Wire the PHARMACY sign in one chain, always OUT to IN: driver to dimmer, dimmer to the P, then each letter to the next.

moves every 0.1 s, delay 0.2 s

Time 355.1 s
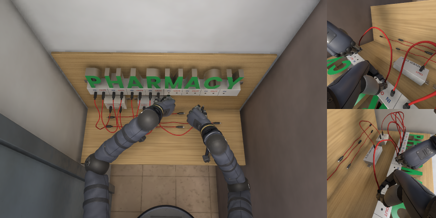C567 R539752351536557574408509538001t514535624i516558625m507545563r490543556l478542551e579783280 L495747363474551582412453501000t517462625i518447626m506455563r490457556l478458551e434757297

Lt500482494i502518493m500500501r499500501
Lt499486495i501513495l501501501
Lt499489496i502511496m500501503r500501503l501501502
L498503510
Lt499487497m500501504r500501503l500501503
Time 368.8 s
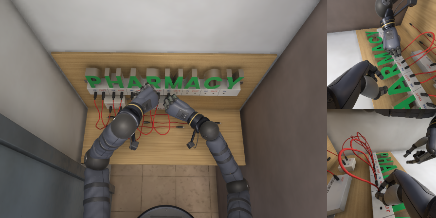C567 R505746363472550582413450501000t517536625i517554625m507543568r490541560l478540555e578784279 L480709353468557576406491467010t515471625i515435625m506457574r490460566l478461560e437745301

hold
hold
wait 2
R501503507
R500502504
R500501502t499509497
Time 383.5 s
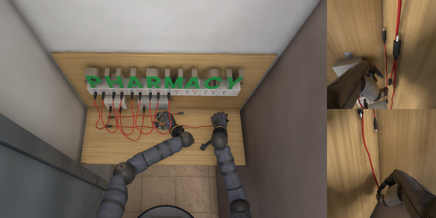C567 R577812363562573529458500591002t513534625i516556626m507545563r490543556l478541551e583801257 L491815364419557515486506401016t515475625i515431625m506457574r490460566l478461560e459773290

hold
hold
L501500500
hold
L501499500
hold
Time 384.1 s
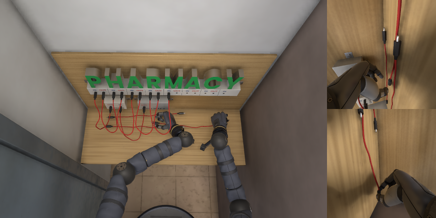C567 R577812363562573529458500591002t513534624i516556626m507545563r490543556l478541551e583801257 L491815364420557515485506401016t515475625i515431625m506457574r490460566l478461560e459773290

hold
hold
L501506498t500493500i499504500e500498501
L502512497500501500500e500497501
L501512498i500504500
L500509499500501500500t500495500i500505500
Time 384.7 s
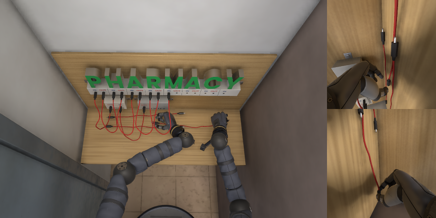C567 R577812363562573529458500591002t513534624i516556626m507545563r490543556l478541551e583801257 L491817363420557516485506401010t515471625i515434625m506457574r490460566l478461560e459773291

L500505499t500495500i501505500
Lt500495500i500505500
L500501500t501495500i501505500
Lt501494500i501505500
Lt501497499i500502499
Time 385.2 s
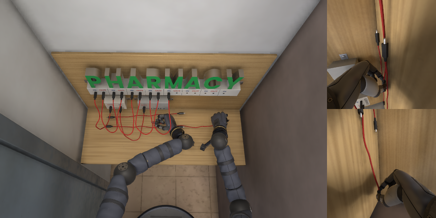C567 R577812362562573529458500591002t513534624i516556626m507545563r490543556l478541551e583801257 L492820363420557517484506401001t514465625i515440626m506457574r490460566l478461560e460774290

Lt502493497i501506497m500500499r500500499l500500499
Lt502488496i501511496m500500497r500500497l501500497
Lt502490497i501509498
Lt502494498i501505499m500500497r500500497
Lm500500497r500500497l501500497
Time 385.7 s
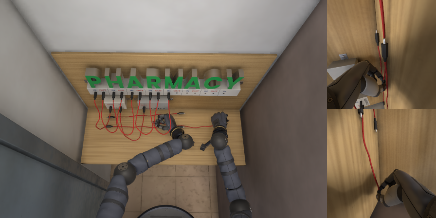C567 R577812362562573529458500591002t513534624i516556626m507545563r490543556l478541551e583801257 L492820363420557517484506401000t514463624i516441625m506457572r490460563l479461557e460774290

Lm500500497
Re488505498 Lm500500497r500499498l500499498
Re476509497
Re470509497 Lm500499498r499499499l500499499
Re470507497 Lt502493498i501506498m500499498r499499498l500499499
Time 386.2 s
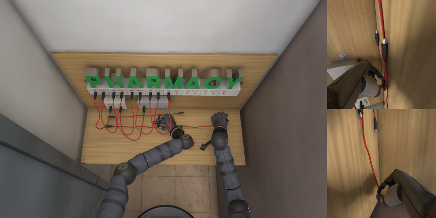C567 R577812362562573529458500591002t513534624i516556626m507545563r490543556l478541551e579803256 L492820363420557517484506401000t514464624i516441625m506456568r491460560l479460554e460774290

Re478504498 Lt501495498i500505498
Lt501495499r500499499
L500500500
hold
Rt502510497
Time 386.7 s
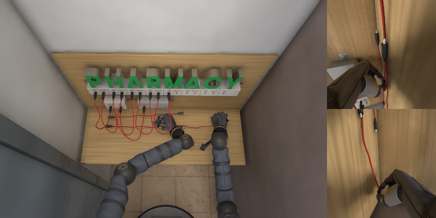C567 R577812362562573529458500591002t513534624i516556626m507545563r490543556l478541551e570805255 L492820363420557517484506401001t514464624i516441625m506455566r490459559l479459553e460774290

hold
R500498499500499500500 L501495498t502492498i501507498l500500499
R500496496e508500498 L504487495500501500500m500500498r500499499l500499499
R500494492500498500500e512501496 L507479491499504502500r500499498l500499498
R500493489e514501494 L508474486497509504500i501508498m500500498
